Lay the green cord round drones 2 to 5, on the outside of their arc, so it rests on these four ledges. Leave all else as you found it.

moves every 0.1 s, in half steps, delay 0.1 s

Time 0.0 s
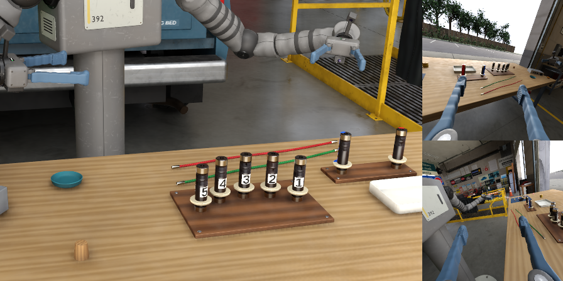C522 R429610628585507553552509415124e332642656 L595624719475507403403496524124e535635812

hold
R512506496500502503500 L499504488502502499500
R531514488495504507486 L495508471508504497486
R560526479493506513500 L491514446513506495500
R582538469489508519480 L486520424520510490466
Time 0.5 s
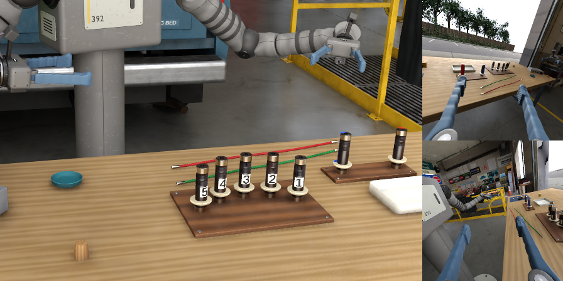C522 R434612626585511551551509414110e334641653 L594625715473511404404497526111e537634810

R597546462487510523500 L485526410523510487500
R603550460486512524476e556492448 L483528404524512486480
R603552460487512525500e562492449 L483530404526512487500
R603554460485514527482e564492452 L484532406527512486482
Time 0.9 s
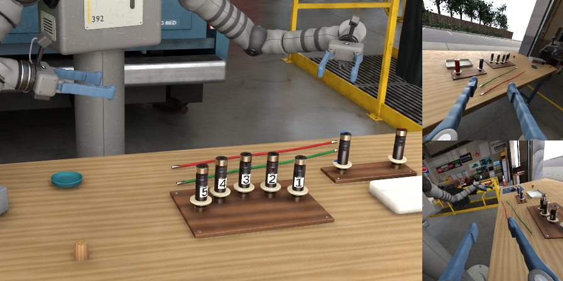C522 R449619621585524547546509412070e340640646 L592629701469524408405499532070e542631806

R602558458484514528500e564488452 L486536407527512486500
R602558458484516528500 L486536407529514485500
R600560459484516528500 L486540407529514485500
R598562459482516529500 L485540410530514484500
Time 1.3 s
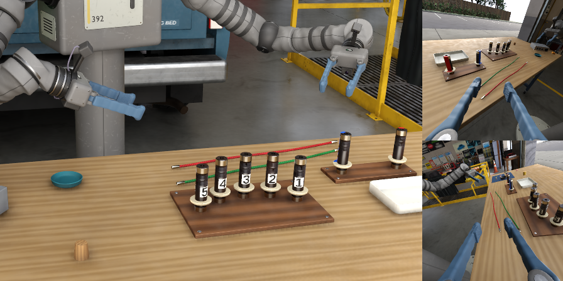C522 R467629614583542538538508408056e352638637 L589635685463541417409501540056e551625796

R596564460481516530500 L484544411530514484500
R596566460482516532500e585480466 L485546413532514483500e531478397
R588566464482516532500e586482471 L487546419530514484500
R579562468482514529500 L489542427529514485500
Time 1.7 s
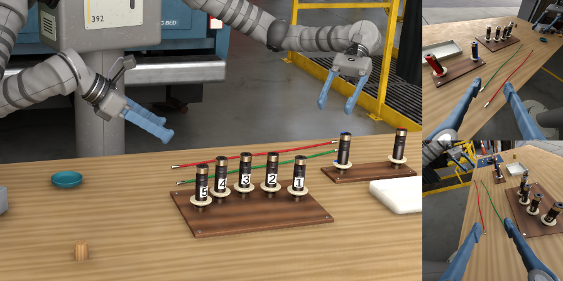C522 R483640607576559526529504404056e366634630 L586643669461559429413501549056e558620780

R559548474486512524500 L492534445523510487500
R539534482490510516500 L494524464517508489500
R520518490 L498514481
R510508497
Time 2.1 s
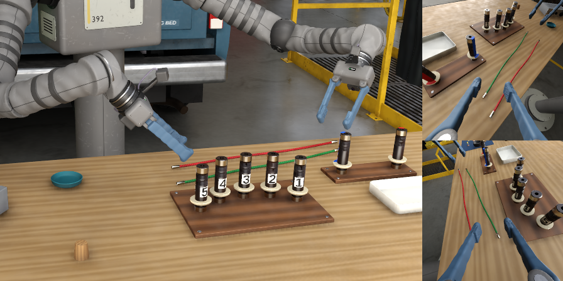C522 R494648603569571516523500403056e378631627 L585648660461571441416500555056e561616764

hold
hold
hold
R511516504500502500466 L494516492500500500466
R523534510500504500500 L489534486
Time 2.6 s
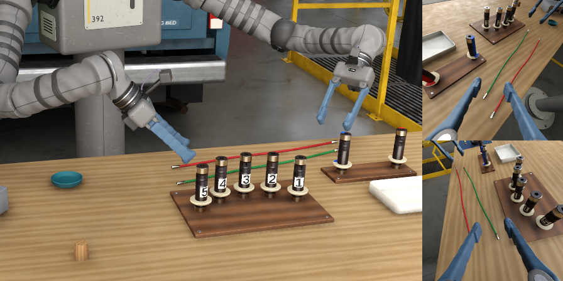C522 R494649602569571516522500402056e379631627 L585649659462571441416500555056e561616764

R531562514501510502500 L484562480501498502500
R530576512500512500500 L487576480
R522574508498512501500 L489572486
R511558504e507532528 L495558494
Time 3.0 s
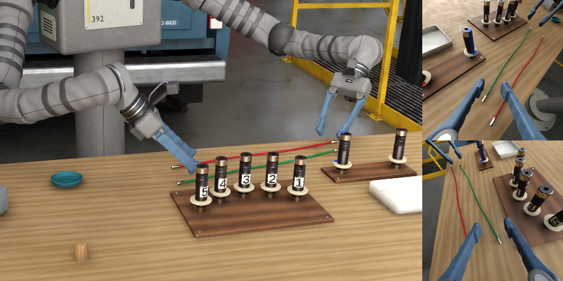C522 R498657604569571513518501402056e381635630 L583657657461571441416499554027e559620762

R503536500 L499536498
R500520500 L500520500
hold
hold
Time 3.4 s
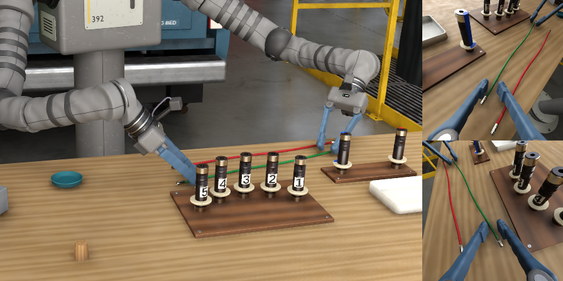C522 R500665605569572510515500401022e382639633 L582665656461571441416499554022e558623761

R500502500
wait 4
R500504500 L501506502
R500508500 L501510502
hold
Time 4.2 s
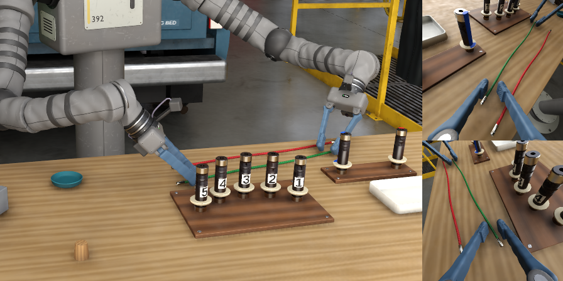C522 R500665605569571510515500401022e382639634 L582665656462571441416500554022e557623761

hold
R500508500500500500490 L500510500502500499490
R500508500500500500490 L500510500502500499490
R500508500500500500490 L501510502502500499490
hold
R502508499500500500486 L502508499502498499494
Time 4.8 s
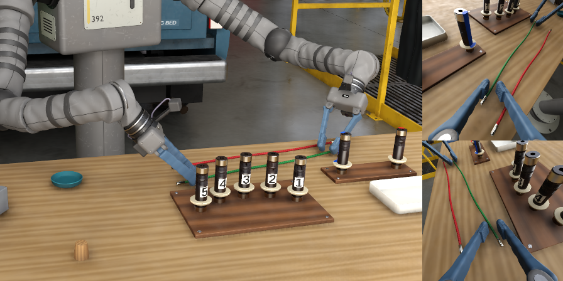C522 R500666605570571510515500401013e382640634 L582665656462571441416500554013e557623761

L502508499502500499494
L502508499502500499494
hold
hold
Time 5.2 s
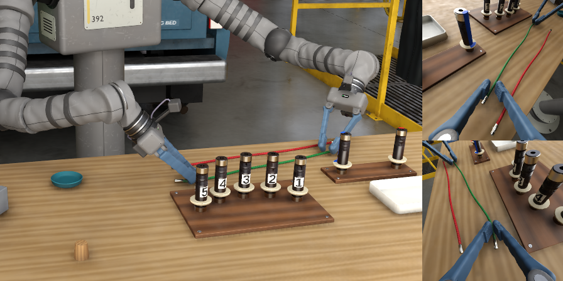C522 R500666605570571510515500401002e382640634 L582666656462571441416500554012e557623761

L502508499500500500495
hold
hold
R502504499 L500504500
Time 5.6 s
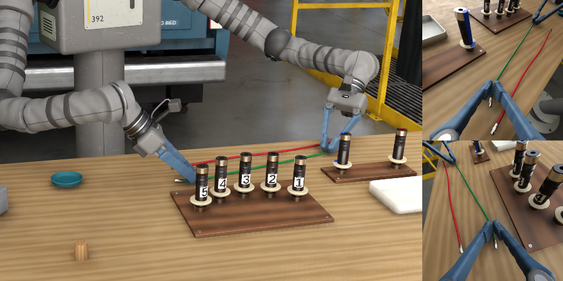C522 R500666605570571510515500401002e382640634 L582666656462571441416500554002e557623761

R502492499 L499492498
R499476498 L499478498
R495454497 L493454495
R491438495 L489438493e507486499
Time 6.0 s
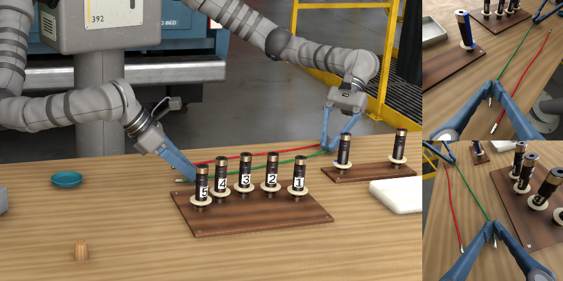C522 R499662605570571510515500401002e381639633 L582663656462571441416500554002e558622762

R484438490 L483438488
R482446486 L479446486
R483464488501500502500 L480462488
R488478491 L485478491
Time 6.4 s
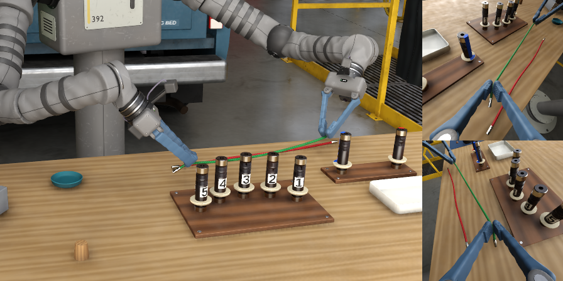C522 R497654603570571510515500401002e380635630 L579654654463572441416500554002e559620762

R493490498
R497496500
hold
hold
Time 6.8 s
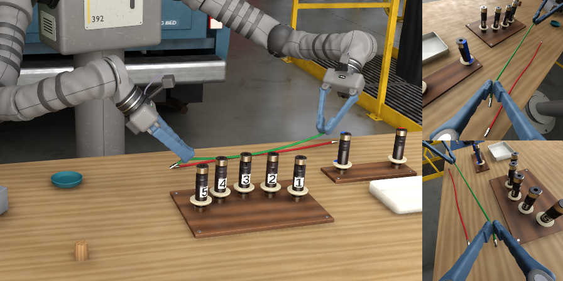C522 R496652602569571510515500401002e379633628 L578652653462571441416500554002e559620761

hold
hold
hold
hold
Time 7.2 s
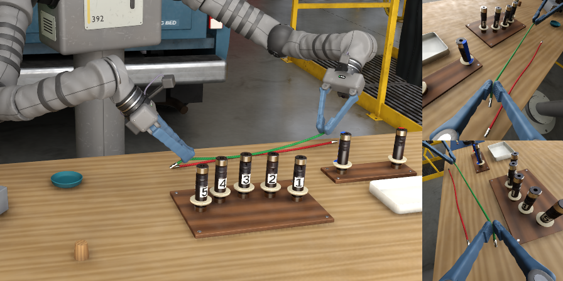C522 R496652602569571510515500401002e379633628 L578652653462571441416500554002e559620761

hold
hold
hold
hold
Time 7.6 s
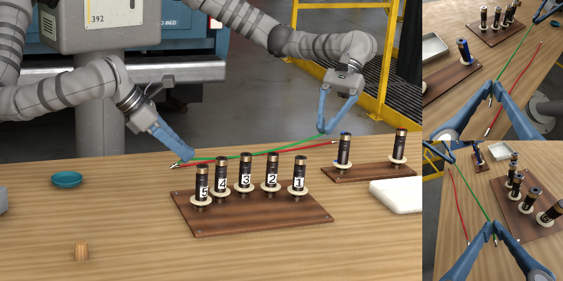C522 R496652602569571510515500401002e379633628 L578652653462571441416500554002e559620761

hold
hold
hold
hold
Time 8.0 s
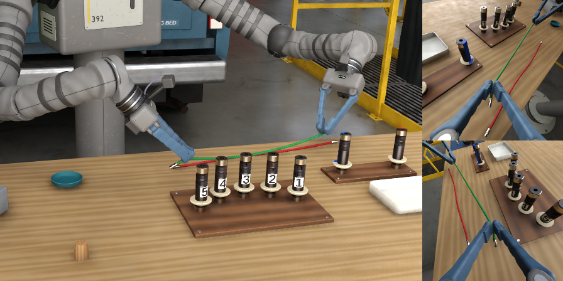C522 R496652602569571510515500401002e379633628 L578652653462571441416500554002e559620761

hold
hold
hold
hold
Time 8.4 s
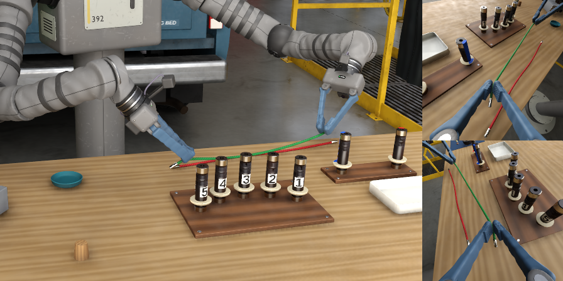C522 R496652602569571510515500401002e379633628 L578652653462571441416500554002e559620761

hold
hold
hold
hold
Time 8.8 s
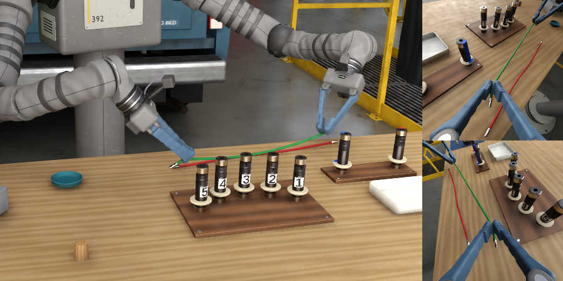C522 R496652602569571510515500401002e379633628 L578652653462571441416500554002e559620761

hold
hold
hold
hold
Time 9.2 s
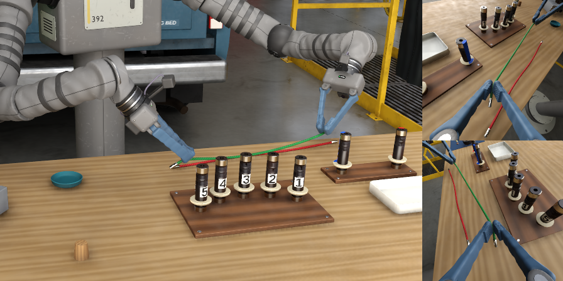C522 R496652602569571510515500401002e379633628 L578652653462571441416500554002e559620761

hold
hold
hold
hold
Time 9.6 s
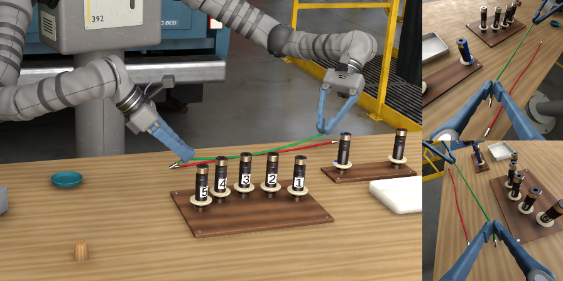C522 R496652602569571510515500401002e379633628 L578652653462571441416500554002e559620761

hold
hold
hold
hold
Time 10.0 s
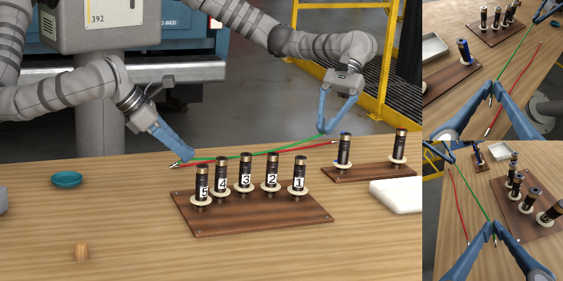C522 R496652602569571510515500401002e379633628 L578652653462571441416500554002e559620761

hold
hold
hold
hold
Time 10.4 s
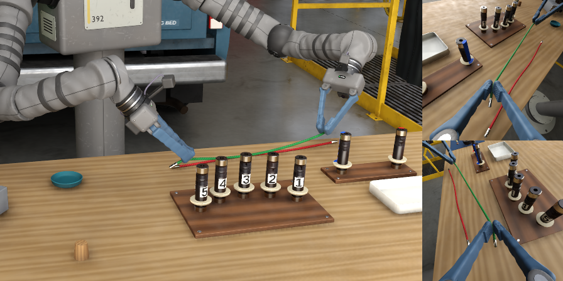C522 R496652602569571510515500401002e379633628 L578652653462571441416500554002e559620761

hold
R488500484499508498500 L489498483500494500500
R476500466499518498500 L477498464500488500500
R457498442499530498500e466512512 L463498437498480501500
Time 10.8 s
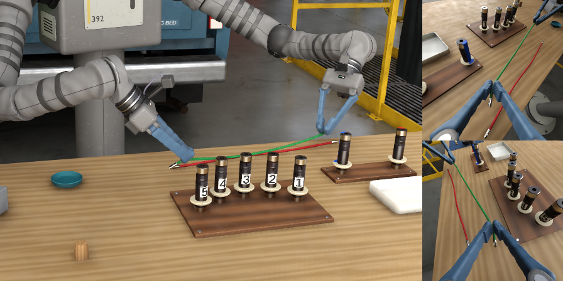C522 R494652600570571507511500401002e378634629 L576652651464571440414500552002e559621761

R446498428499538498500e461514512 L456500418497474500500
R443498420499542498500e460514514 L455500403496470501500
R442500416499544498500e464510513 L459498395496468501500
R449498413499544498500 L466496392496468501500
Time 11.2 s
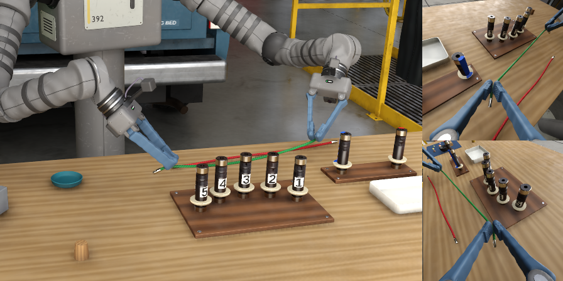C522 R486651589570571493490500400002e372635630 L570652637472571435408500539002e555625755

R457498409499544498500e479496499 L473496391496470501500
R468500408499544498500e485482487 L480498391497470500500
R480500404499544498500e490470477 L492500392497470500500
R498502407499542498500e506464472 L506502401497470500500
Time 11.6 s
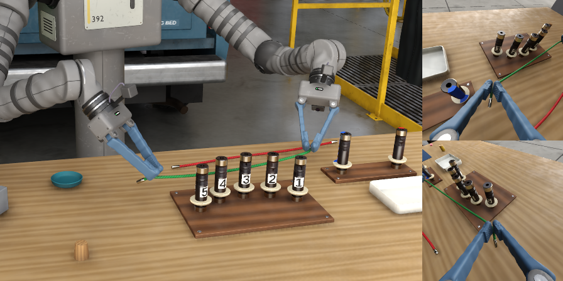C522 R479651571566570472462500408002e368634629 L565651616485569429402500520001e548628738

R515506415499538498500e522464470 L518508410496472498500
R527512428498532497500e533470474 L527514421496472498500e472490438
R533518438498528497500e540476479 L526520426496474498500e477486444
R536518449498524497500e543480484 L524520433494474499500e480482449
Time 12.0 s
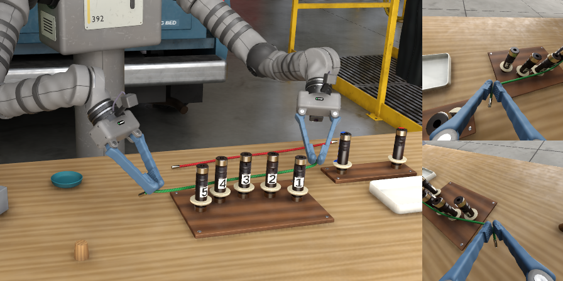C522 R481653559561569460445500416002e371629625 L568653603495568427400500506001e544627729

R539516456498522497500e547482486 L519518437494478499500e483478452
R534514466499520498500e543486489 L515516445496480498500e486478460
R527518476497518500500e536492494 L509518457496482498500e488482469
R519524488e522498498 L503524472499486498500
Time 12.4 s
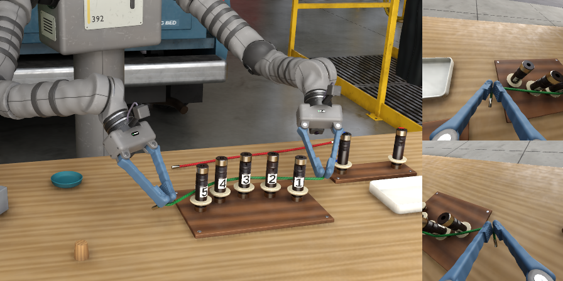C522 R488656551556568452435501424002e379626623 L571656592505566425400500493001e541623720

R512530496497506500500e511500501 L500530484499492498500
R508528501e503500500 L498530494
R507526505500502500500 L496526498
R504518505e498496497 L496518501
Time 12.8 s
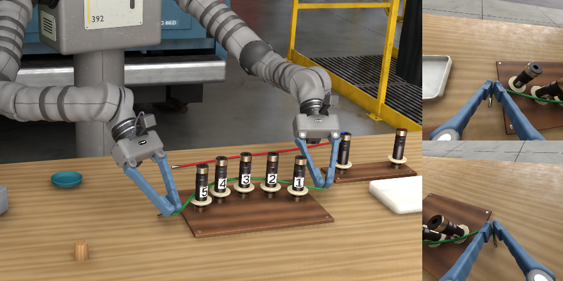C522 R490660550554567449432500427002e382625623 L570660589509565425401500488001e539623717

R504512505e496492495 L497512500
L498508501
hold
hold
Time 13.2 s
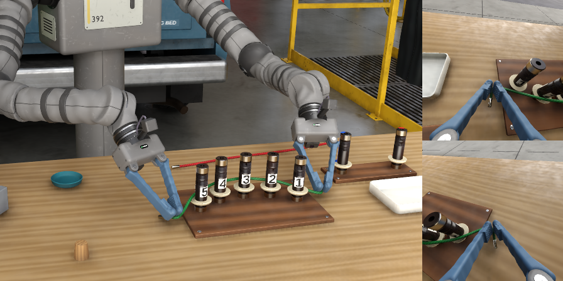C522 R491662551554567449431500427002e381624622 L570663589509565425401500488001e538624717

hold
hold
hold
hold
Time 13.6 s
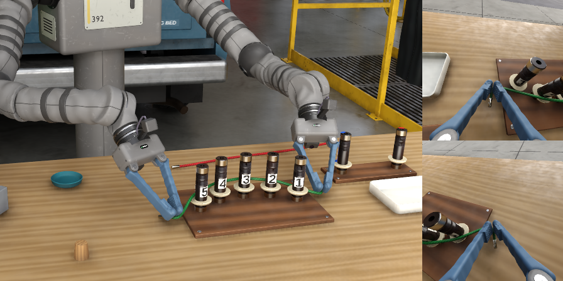C522 R491662551554568449431500427002e381624622 L570663589509565425401500488001e538624717

hold
hold
hold
hold
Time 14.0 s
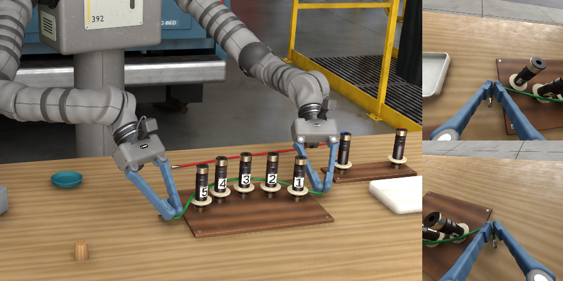C522 R491662551554568449431500427002e381624622 L570663589509565425401500488001e538624717

hold
hold
hold
hold
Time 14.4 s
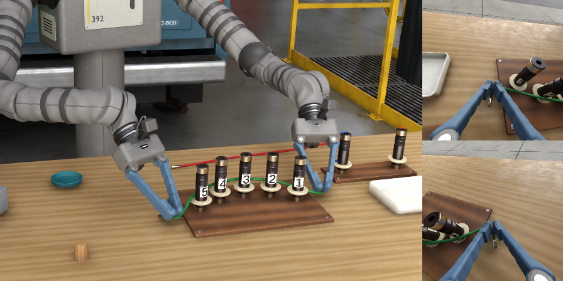C522 R491662551554568449431500427002e381624622 L570663589509565425401500488001e538624717

hold
hold
hold
hold
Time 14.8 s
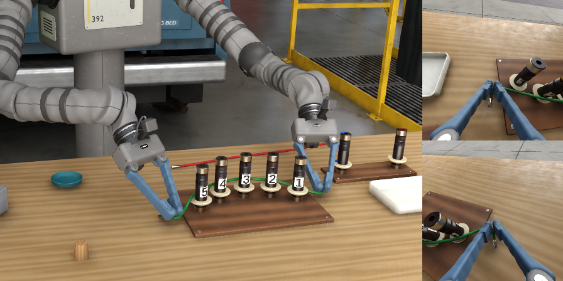C522 R491662551554568449431500427002e381624622 L570663589509565425401500488001e538624717

hold
hold
hold
hold
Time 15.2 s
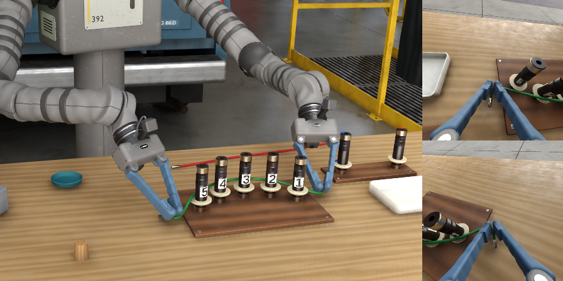C522 R491662551554568449431500427002e381624622 L570663589509565425401500488001e538624717

hold
hold
hold
hold
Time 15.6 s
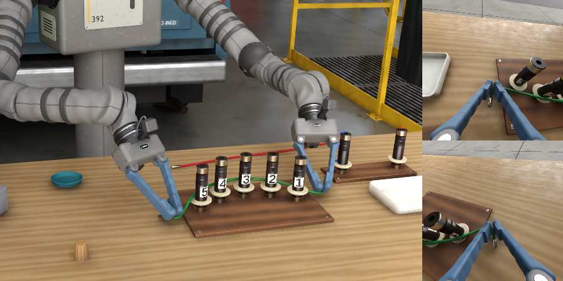C522 R491662551554568449431500427002e381624622 L570663589509565425401500488001e538624717

hold
hold
hold
hold
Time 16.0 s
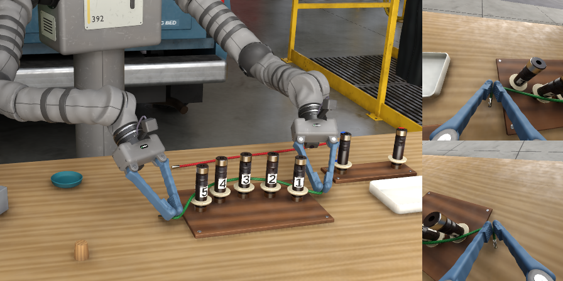C522 R491662551554568449431500427002e381624622 L570663589509565425401500488001e538624717

hold
hold
hold
hold
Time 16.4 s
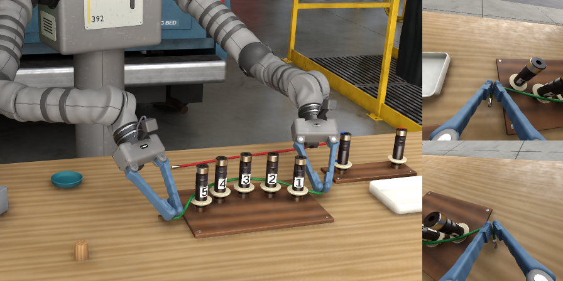C522 R491662551554568449431500427002e381624622 L570663589509565425401500488001e538624717

hold
hold
R500500500500500500516 L500500500500500500516
hold
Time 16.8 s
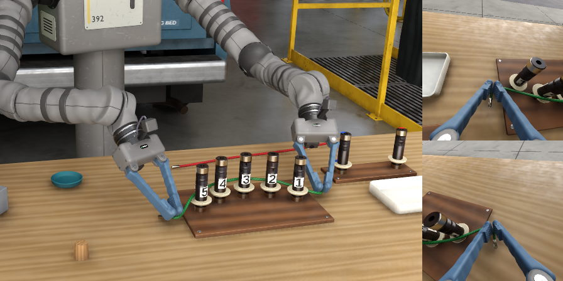C522 R491662551554568449431500427002e381624622 L570663589509565425401500488001e538624717

hold
hold
hold
hold
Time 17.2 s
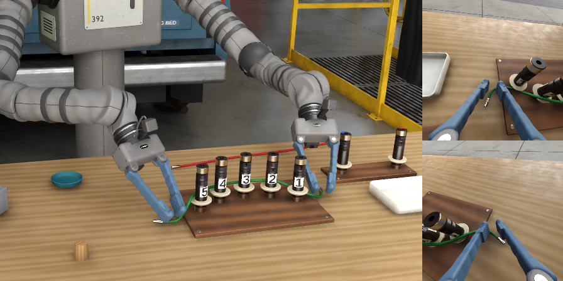C522 R491662551554568449431500427018e381624622 L570663589509565425401500488018e538624717

hold
R498490504 L500488503
R497474510e490482490 L499472508e523484513
R493448521501500502500e479460476 L494448522503500500500e538476526
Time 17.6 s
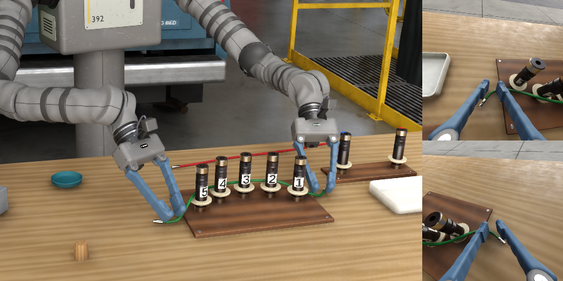C522 R490661551554568449431500427018e381624622 L570662589509565425401500488018e538624717

R488426537504500505539e472448471 L488428537506500501539
R484414554507500505500e468442472 L482416555507500502500
R479416570507500505540e462434471 L477414569508500501540
R475426575507500505540 L475424575507500502540
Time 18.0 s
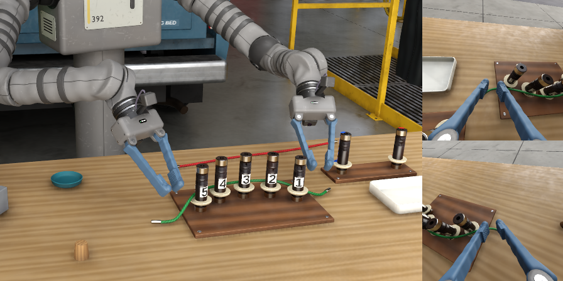C522 R488649558552569450431500427018e377617618 L568649596509567427401501488029e545621723

R476438577504498505540 L475436575507502502529
R481454563504498505536 L479456564
R487470545 L486472544
R493484523 L491486525
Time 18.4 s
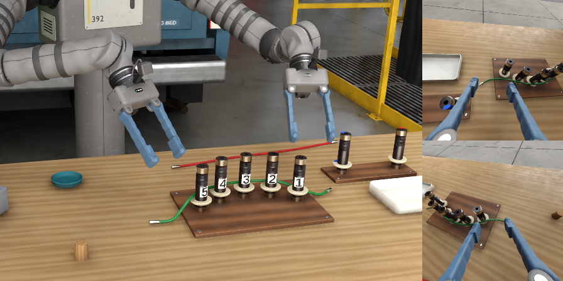C522 R484638571551572452431499427058e370608615 L564638609509570429401501488070e554617735

hold
hold
hold
R500500500
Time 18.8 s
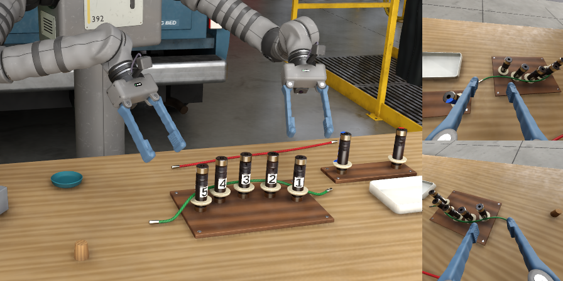C522 R484637573550572452432500427070e370607614 L563638610508570429401500488070e554617736

hold
hold
hold
hold
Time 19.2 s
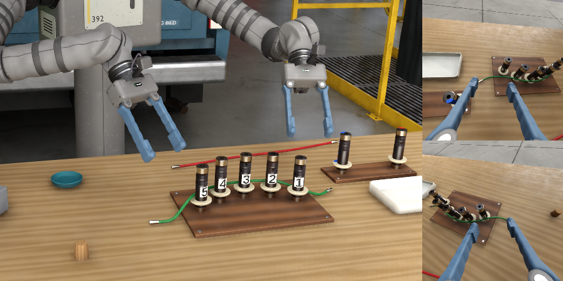C522 R484637573550572452432500427070e370607614 L563638610508570429401500489070e554617736

hold
hold
hold
hold
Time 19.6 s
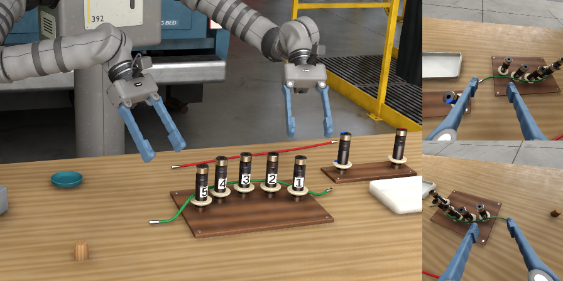C522 R484637573550572452432500427070e370607614 L563638610508570429401500489070e554617736

done
